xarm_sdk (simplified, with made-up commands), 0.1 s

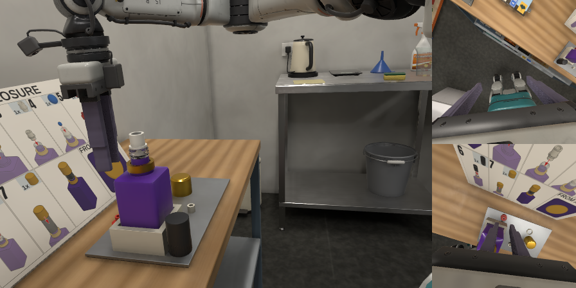R 350 -534 142, -1 0 -100, -47 -88 1, 31. L 305 13 383, 0 0 -100, 0 -100 0, 128. Base. Camera 407 30 326, -40 -86 -30, -90 44 -6
right.set_servo_cartesian([350.4, -533.6, 142.0, 179.6, 0.5, -27.9])
right.set_gripper_position(205)
left.set_servo_cartesian([305.2, 12.8, 383.3, 179.9, -0.1, 0.1])
left.set_gripper_position(850)
base.move(0.0, 0.0, 0.0)

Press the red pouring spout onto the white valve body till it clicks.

right.set_servo_cartesian([352.8, -535.1, 99.0, 180.0, 0.2, -39.4])
left.set_servo_cartesian([305.1, 12.9, 383.2, 179.9, 0.0, 0.1])
base.move(-0.2, 0.0, 0.0)
